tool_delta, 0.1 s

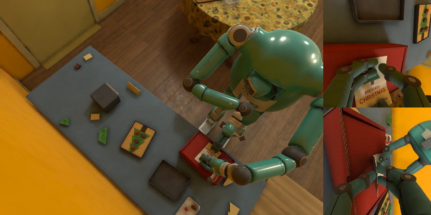R 289 985 207, -52 52 -68, -36 -86 -38, 0, tips 0 -9 144, 12 6 146, -12 6 146. L 230 1002 150, -41 84 35, -61 -54 58, 1, tips 0 11 145, 12 -6 145, -12 -7 145. Base. Camera 1093, 3 92 39, 100 -3 0

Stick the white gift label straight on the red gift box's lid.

R499503504520500501505t500495500i500504500m500505500 L500496508500499499512t500501501i500488505m500489505 B500500500
